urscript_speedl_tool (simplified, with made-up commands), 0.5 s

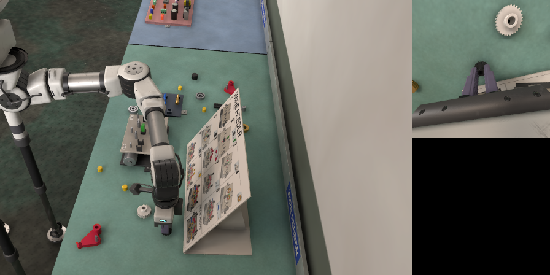R -50 984 658, 0 100 -1, 5 1 100, 14. Base. Camera 1016, 5 69 72, 100 -7 0

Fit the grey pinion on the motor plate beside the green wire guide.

speedl(in_tool([0.049, 0.111, -0.122, 0.00, 0.00, -0.01]), a=5)
rq_move(255)
set_base([0.000, 0.000, 0.000])
